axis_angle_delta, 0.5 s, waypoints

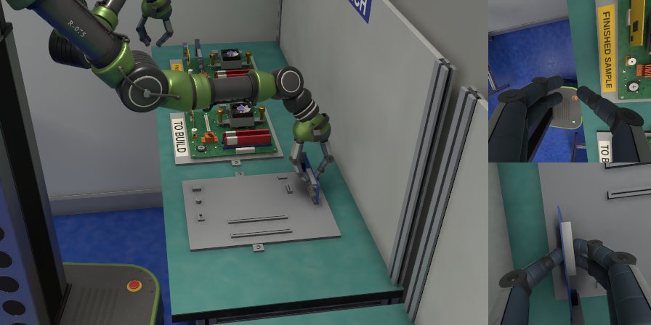R 661 -47 56, 3 -34 -94, -99 -15 2, 9, tips 0 -14 145, 12 12 147, -12 12 147. L 208 506 144, -16 11 -98, 98 -7 -17, 17, tips 0 18 145, 12 -16 147, -12 -16 146. Base. Camera 502 -1214 920, 0 81 -58, 100 2 2

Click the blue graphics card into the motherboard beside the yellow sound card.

right position: -1.0 1.1 4.6; rotation: -0.32 0.90 -0.30 0.9; gripper: 0.0; thumb: 0.0 2.9 -1.7; index: 0.0 -2.3 -1.2; middle: 0.0 -2.3 -1.2
left position: 0.0 0.0 0.0; rotation: -0.01 -0.04 -1.00 0.6; gripper: 1.7; thumb: 0.0 0.1 0.0; index: 0.0 0.0 0.0; middle: 0.0 0.0 0.0
base: 0.0 0.0 0.0
